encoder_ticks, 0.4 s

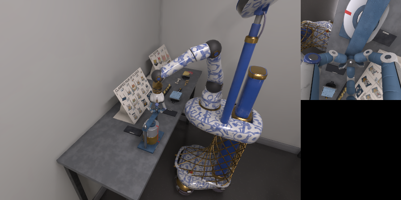R joints -81 25 -42 104 19 58 39, 354 324 198, 0 0 -100, 99 -13 0, 19, tips 0 -17 132, 16 7 133, -16 9 133. Torso joints 586. Base. Camera 20 1132 902, 35 -74 -58, -90 -43 0
1127,2329,1572,3235,2268,2708,2486,19,0,-17,132,16,7,133,-16,9,133,586,0,0,2048

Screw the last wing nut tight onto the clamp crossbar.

1133,2327,1570,3224,2265,2719,2482,37,0,-25,133,24,15,132,-22,12,133,586,0,0,2048
